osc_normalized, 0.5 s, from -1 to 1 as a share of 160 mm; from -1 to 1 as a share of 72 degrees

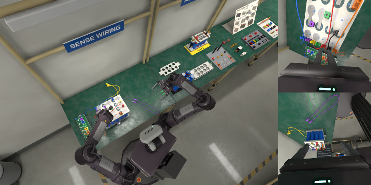R 269 -421 285, 23 63 -74, -94 34 0, 110. L 498 21 221, 26 -2 -97, -96 10 -26, 18. Base. Camera 91 188 1560, 21 -37 -91, -78 -62 7

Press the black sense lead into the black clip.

[0.000, 0.003, 0.001, 0.000, 0.000, 0.000, -1.00, 0.052, 0.286, 0.153, -0.018, -0.056, 0.521, 0.67, -0.003, 0.001, 0.001]
